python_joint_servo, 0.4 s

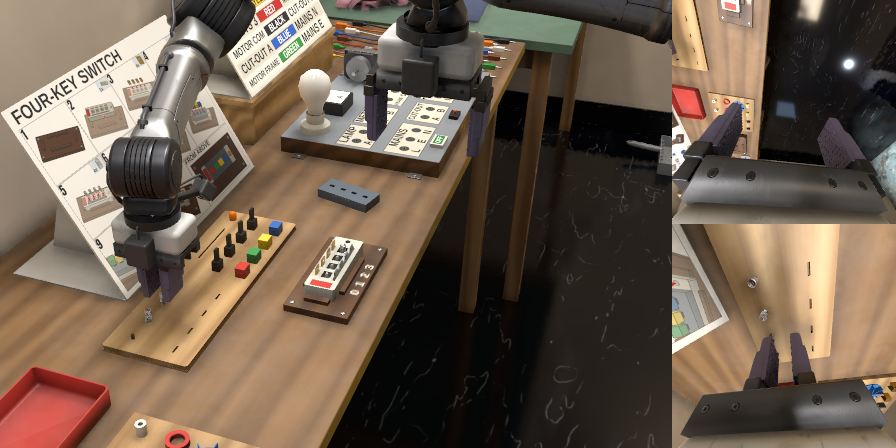R joints 21 36 -33 74 42 -79 15, 486 -376 868, -1 0 -100, 0 100 0, 18. L joints 70 11 -80 94 71 -97 80, 477 -39 1141, 0 0 -100, 0 100 0, 94. Torso joints 551. Base. Camera 1263 150 1528, -80 -29 -53, -35 94 0
right.servo_j([0.373, 0.628, -0.574, 1.296, 0.741, -1.381, 0.267])
right.gripper.move(0.018)
left.servo_j([1.221, 0.192, -1.401, 1.642, 1.233, -1.690, 1.401])
left.gripper.move(0.094)
torso.move(0.551)
base.move(0.000, 0.000, 0.000)

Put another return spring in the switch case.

right.servo_j([0.443, 0.599, -0.577, 1.142, 0.749, -1.338, 0.178])
